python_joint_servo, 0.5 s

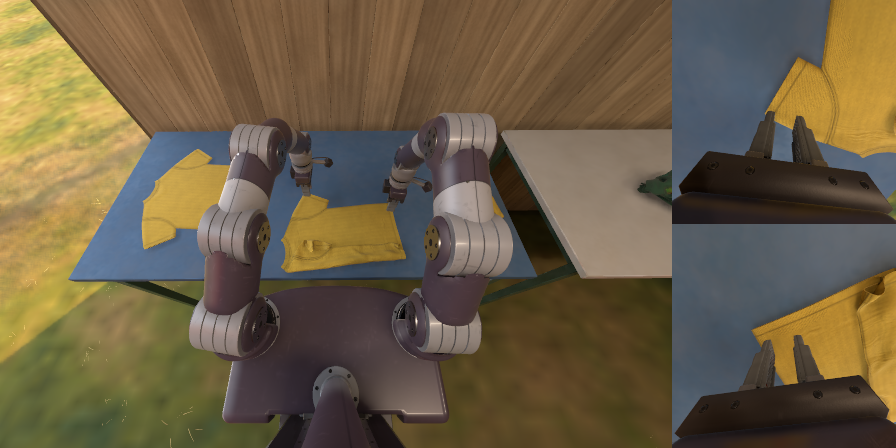R joints 2 34 24 87 1 35 -85, 484 -203 72, -1 1 -100, -99 13 1, 29. L joints -9 52 11 70 0 46 96, 559 111 63, 0 0 -100, -100 4 0, 27. Torso joints 692. Base. Head 0 60. Camera 10 -1 751, 50 0 -87, 0 -100 0
right.servo_j([0.035, 0.598, 0.421, 1.523, 0.010, 0.607, -1.481])
right.gripper.move(0.029)
left.servo_j([-0.153, 0.913, 0.198, 1.228, 0.004, 0.799, 1.677])
left.gripper.move(0.027)
torso.move(0.692)
base.move(0.000, 0.000, 0.000)
head.move(0.000, 1.047)

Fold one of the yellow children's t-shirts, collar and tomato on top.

right.servo_j([0.040, 0.708, 0.385, 1.403, 0.010, 0.651, -1.692])
right.gripper.move(0.024)
left.servo_j([-0.153, 0.947, 0.190, 1.194, 0.003, 0.811, 1.808])
